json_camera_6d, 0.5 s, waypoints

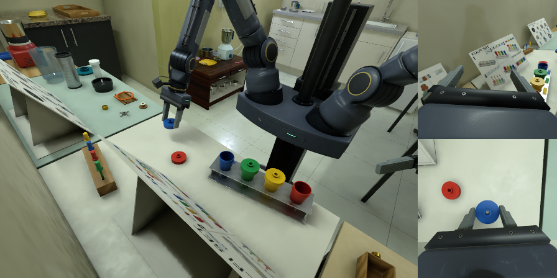R -146 -67 769, -26 87 41, -76 -45 47, 54. L 345 75 330, -98 14 -14, -18 -33 93, 110. Base. Camera 1329, 5 -77 -64
{"right": {"position": [-0.146, -0.067, 0.769], "rotation": [-0.591, 0.192, -0.783, -0.762, -0.450, 0.465], "gripper": 0.054}, "left": {"position": [0.345, 0.075, 0.330], "rotation": [-0.087, -0.934, -0.345, -0.185, -0.326, 0.927], "gripper": 0.110}, "base": [0.000, 0.000, 0.000]}

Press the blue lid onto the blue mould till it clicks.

{"right": {"position": [-0.045, -0.026, 0.679], "rotation": [-0.102, 0.348, -0.932, -0.990, -0.127, 0.060], "gripper": 0.044}, "left": {"position": [0.345, 0.075, 0.330], "rotation": [-0.087, -0.935, -0.345, -0.184, -0.325, 0.927], "gripper": 0.110}, "base": [0.000, 0.000, 0.000]}
